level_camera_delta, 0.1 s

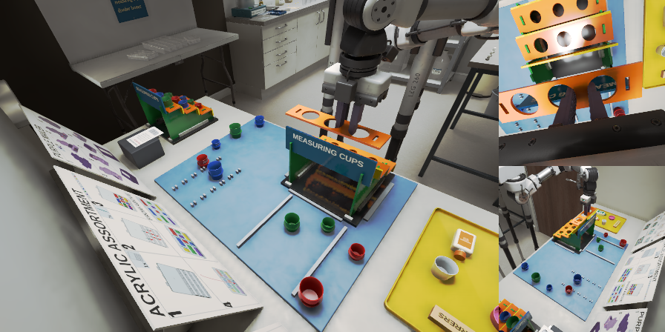R 182 305 457, 0 100 1, 71 1 -70, 19. Base. Camera 554, -6 66 75, 100 9 0

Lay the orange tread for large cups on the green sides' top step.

R521531517500500499481 B500500500
